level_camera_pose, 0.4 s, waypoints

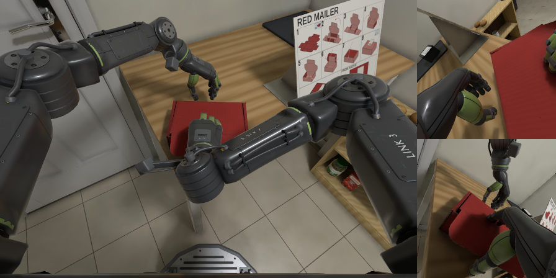R -24 448 309, 1 93 35, 3 -35 93, 96, tips 15 -12 123, 21 105 124, 4 106 125, -13 107 122, -28 104 102. L -15 453 499, 0 100 -7, -98 -1 -18, 36, tips 15 -22 125, 21 -73 125, 4 -73 125, -13 -73 121, -27 -75 110. Base. Head 0 54. Camera 1324, 0 81 58, 100 0 0
R494612327501593535503465593096t500500500i500500500m500500500r500500500l500500500 L496613375500600493402499482036t500500500i500500500m500500500r500500500l500500500 B500500500 E500500

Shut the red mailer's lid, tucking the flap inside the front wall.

R494612328501593536503464593096t501500500i500502500m500499500 L496613374501600492401499483036i500501500
